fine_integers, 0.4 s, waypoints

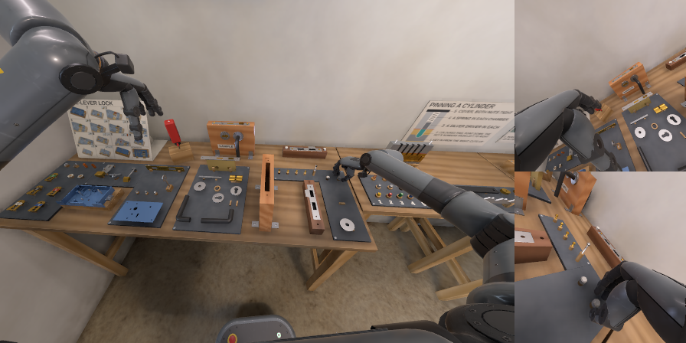R 651 -435 27, 6 2 -100, 93 37 6, 24, tips 17 27 123, 25 67 125, 6 67 124, -13 40 67. L 554 247 389, 0 0 -100, -100 0 0, 96, tips 17 13 122, 29 -106 123, 6 -107 125, -18 -107 121. Base. Camera 131 -6 613, 70 -5 -71, -7 -100 0
65055,-43497,2696,17382,25724,832,2372,1675,2681,12317,2531,6687,12501,560,6718,12440,-1309,4018,6690,55382,24706,38859,22210,-22211,-3,9600,1693,1269,12195,2906,-10598,12349,560,-10690,12459,-1799,-10702,12099,0,0,0

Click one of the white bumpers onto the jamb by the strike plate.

65059,-43528,2206,17376,25706,829,2380,1679,2606,12401,2524,6680,12502,560,6736,12507,-1311,4020,6722,55351,24727,38867,22211,-22211,1,9600,1693,1269,12195,2906,-10598,12349,560,-10690,12459,-1799,-10702,12099,1,0,2
